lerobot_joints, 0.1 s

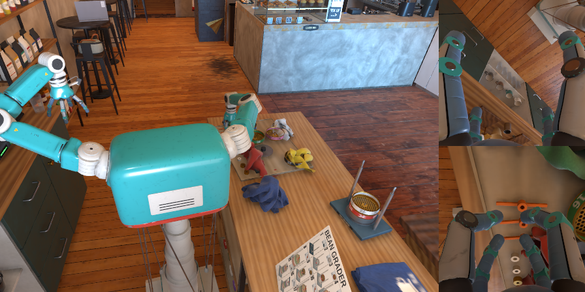R joints 81 50 -103 46 -65 69 -34, 587 -428 96, 0 0 -100, -76 -65 0, 33, tips 0 -23 123, 23 0 123, 0 23 123, -23 0 123. L joints 103 92 -61 108 -57 115 -42, 334 373 462, 0 0 -100, 0 -100 0, 126, tips 0 73 123, 73 0 123, 0 -73 123, -73 0 123. Torso joints 537. Base. Camera -859 58 1073, 78 -23 -59, -27 -96 2
{"right_j1.pos": 80.7, "right_j2.pos": 50.4, "right_j3.pos": -102.7, "right_j4.pos": 46.1, "right_j5.pos": -65.0, "right_j6.pos": 68.7, "right_j7.pos": -34.2, "right_grip.pos": 26, "right_thumb_x.pos": 0.0, "right_thumb_y.pos": -23.4, "right_thumb_z.pos": 123.3, "right_index_x.pos": 22.9, "right_index_y.pos": 0.0, "right_index_z.pos": 123.2, "right_middle_x.pos": 0.0, "right_middle_y.pos": 23.3, "right_middle_z.pos": 123.5, "right_ring_x.pos": -23.3, "right_ring_y.pos": 0.0, "right_ring_z.pos": 122.9, "left_j1.pos": 102.7, "left_j2.pos": 92.0, "left_j3.pos": -61.4, "left_j4.pos": 107.8, "left_j5.pos": -57.2, "left_j6.pos": 114.8, "left_j7.pos": -42.3, "left_grip.pos": 100, "left_thumb_x.pos": 0.0, "left_thumb_y.pos": 72.7, "left_thumb_z.pos": 123.1, "left_index_x.pos": 72.8, "left_index_y.pos": 0.0, "left_index_z.pos": 123.1, "left_middle_x.pos": 0.0, "left_middle_y.pos": -72.8, "left_middle_z.pos": 123.1, "left_ring_x.pos": -72.8, "left_ring_y.pos": 0.0, "left_ring_z.pos": 123.1, "t1.pos": 537.2, "forward.pos": 0.0, "left.pos": 0.0, "turn_left.pos": 0.0}

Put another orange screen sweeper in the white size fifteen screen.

{"right_j1.pos": 80.1, "right_j2.pos": 54.4, "right_j3.pos": -103.1, "right_j4.pos": 50.9, "right_j5.pos": -65.6, "right_j6.pos": 67.1, "right_j7.pos": -33.3, "right_grip.pos": 27, "right_thumb_x.pos": 0.0, "right_thumb_y.pos": -23.5, "right_thumb_z.pos": 123.3, "right_index_x.pos": 23.2, "right_index_y.pos": 0.0, "right_index_z.pos": 123.5, "right_middle_x.pos": 0.0, "right_middle_y.pos": 23.6, "right_middle_z.pos": 123.6, "right_ring_x.pos": -23.3, "right_ring_y.pos": 0.0, "right_ring_z.pos": 123.6, "left_j1.pos": 102.6, "left_j2.pos": 92.0, "left_j3.pos": -61.4, "left_j4.pos": 107.8, "left_j5.pos": -57.2, "left_j6.pos": 114.7, "left_j7.pos": -42.4, "left_grip.pos": 100, "left_thumb_x.pos": 0.0, "left_thumb_y.pos": 72.7, "left_thumb_z.pos": 123.1, "left_index_x.pos": 72.8, "left_index_y.pos": 0.0, "left_index_z.pos": 123.1, "left_middle_x.pos": 0.0, "left_middle_y.pos": -72.8, "left_middle_z.pos": 123.1, "left_ring_x.pos": -72.8, "left_ring_y.pos": 0.0, "left_ring_z.pos": 123.1, "t1.pos": 537.2, "forward.pos": 0.0, "left.pos": 0.0, "turn_left.pos": 0.0}
